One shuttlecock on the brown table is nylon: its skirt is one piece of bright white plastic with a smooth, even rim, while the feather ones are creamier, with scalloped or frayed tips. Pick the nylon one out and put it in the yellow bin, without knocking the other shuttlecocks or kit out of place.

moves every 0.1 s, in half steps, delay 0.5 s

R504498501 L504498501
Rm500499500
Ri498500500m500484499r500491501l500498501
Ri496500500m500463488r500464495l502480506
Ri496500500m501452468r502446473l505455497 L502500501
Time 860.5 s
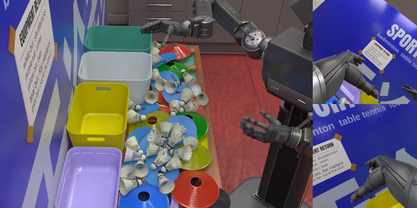C539 R504702598433527431426470560081t513490603i518589604m503590605r489590602l476588586e563706688 L582717507433493574571524566081t513510603i518411604m503411605r489410602l476412586e686773493

Ri497500500m502463463r502455456l506448474
Rm502483472l504466460
Rr501496480l502488467
Rm500499494l500499486
Rm500500496r500501495l500500495
R497502501494500498500t500506501i500495501
R491508501484502492500t500511501i500489501
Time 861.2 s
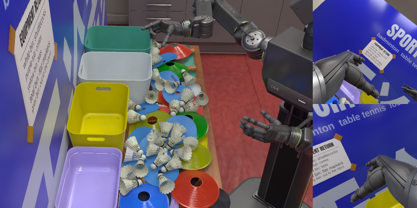C539 R504702598433527431426470560063t513490603i514589604m504541578r491537579l480544584e563706688 L582717507433493574571524566081t513510603i518411604m503411605r489410602l476412586e686773493

R482514503473504485500t500512501i500488501
R478518503465504480500t500504501i500497501
R475522504461506477500t500514501i500487501m500500498r500500499l500501499
R473522504458506475500t500503500i500496500m500500499r500500501l500501500
R474524502458508473500t500501499i500499499r500500501
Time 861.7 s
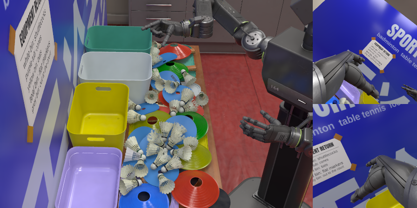C539 R504702598433526431426470560059t513490604i513588604m505537563r492534556l482532550e563706688 L582717507433493574571524566081t513510603i518411604m503411605r489410602l476412586e686773493

R474526502456508473500t500498499i500502499m500500501r500500501
R475528500456508473500t500510499i500489499m500500499r500500499l501500500
R477530501456510475500t501526497i501473496m500500497r500500497l501500498
R477530499458510475500t500504500i500497500m500500501r500500499l500499500
R477530499458512473500t500492500i500511500m500500502r500500501
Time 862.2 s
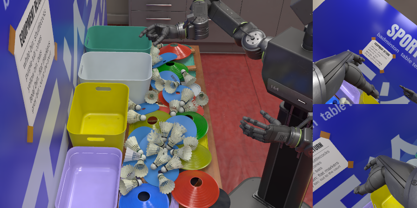C539 R499705599434519427426495567035t513507606i513571606m505537562r492534555l482533549e560709687 L582717507433493574571524566081t513510603i518411604m503411605r489410602l476412586e686773493

R478530497458512473500m500500502l500500501
R478532495458512473500t500491500i500509500r500500501
R478534495458512473500
R481536494458514473500
R481536494458516473500
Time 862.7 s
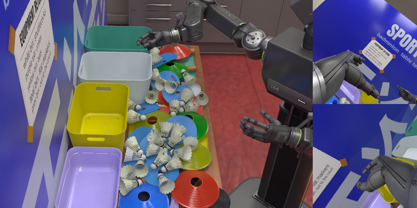C539 R493711598432508427432529567013t513521604i513556604m505537560r492534554l482533549e557713685 L582717508433493574571524566081t513510603i518411604m503411605r489410602l476412586e686773493

R482536492461516472500
R482536490461516472500
R485538489461516472500
R485538489461518472500
R487540487461520472500
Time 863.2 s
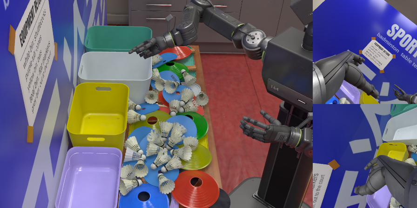C539 R488717598427500432446560559037t513506604i513573605m505537562r492534556l482533550e553716682 L582717507433493574571524566081t513510603i518411604m503411605r489410602l476412586e686773493

R487540487463520473500
R490542486463520473500
R491542484463522471500
R493542483463522471500
R494542481465524472500
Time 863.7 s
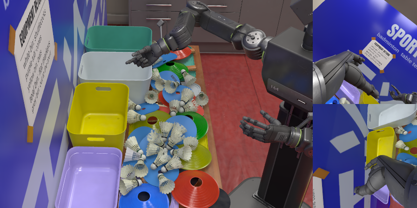C539 R484725596419497441466583543037t513506604i513573605m505537562r492534556l482533550e549720679 L582717507433493574571524566081t513510603i518411604m503411605r489410602l476412586e686773493

R494542481465524472500
R496542480467526472500
R496544480468526470500
R499544478468526470500
R501544479468528470500
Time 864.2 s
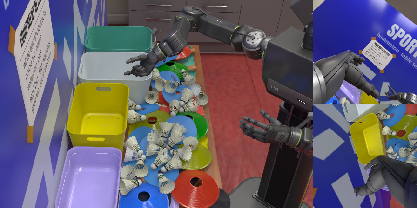C539 R480734593411500454489597523037t513506604i513573605m505537562r492534556l482533550e545724674 L582717508433493574571524566081t513510603i518411604m503411605r489410602l476412586e686773493

R503542478470530471500
R504542476470530471500
R504542476472530472500
R506544475472532472500e485512470
R508542475473532472500e485502470
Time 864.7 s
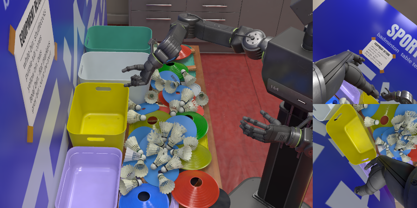C539 R479744590405510470511599499037t513506604i513573605m505537562r492534556l482533550e541729668 L582717507433493574571524566081t513510603i518411604m503411605r489410602l476412586e686773493

R508540475473534472500e486500472
R511540474476534471500e485504468
R510540476476536471500e485504463
R513540475478536472500e486502466
R513540475477538473500e487502468
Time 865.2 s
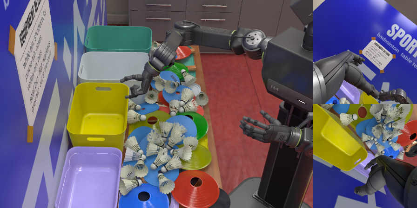C539 R479753585404525487528593474037t513506604i513573605m505537562r492534556l482533550e538734662 L582717507433493574571524566081t513510603i518411604m503411605r489410602l476412586e686773493

R513540475479538474500e487498468
R513538475479538474500e488500466
R515538473481540475500e488496466
R515538475483540475500e489500465
R515538475483542475500e490500467
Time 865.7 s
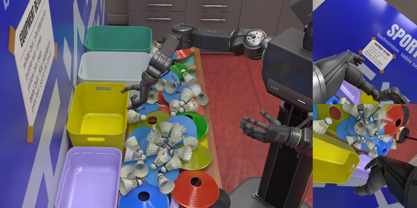C539 R480763581410543504536580451037t513506604i513573605m505537562r492534556l482533550e536735656 L582717507433493574571524566081t513510603i518411604m503411605r489410602l476412586e686773493

R515538475483542475500e491504465
R515540475485542476500e492502468
R514540477486544478500
R514542477486544478500
R513544479485546480500
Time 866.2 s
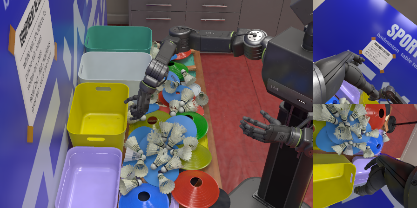C539 R483772576423560521532565431037t513506604i513573605m505537562r492534556l482533550e533734650 L582717507433493574571524566081t513510603i518411604m503411605r489410602l476412586e686773493

R511550480487544481500
R509554484489544482500
R508562490491540484500
R506568496492536487500
R503568503492528491500
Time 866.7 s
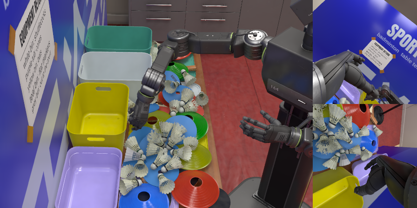C539 R486780571442574534518553417037t513506604i513573605m505537562r492534556l482533550e532735643 L582717507433493574571524566081t513510603i518411604m503411605r489410602l476412586e686773493

R501566511496520494500
R502550513
R501530509
hold
hold
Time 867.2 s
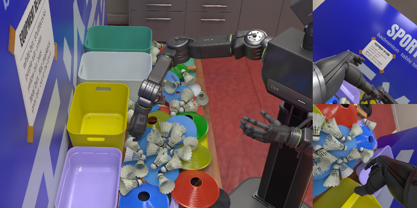C539 R488793569464583543499545411037t513506604i513573605m505537562r492534556l482533550e531740638 L582717507433493574571524566081t513510603i518411604m503411605r489410602l476412586e686773493

hold
hold
hold
hold
hold
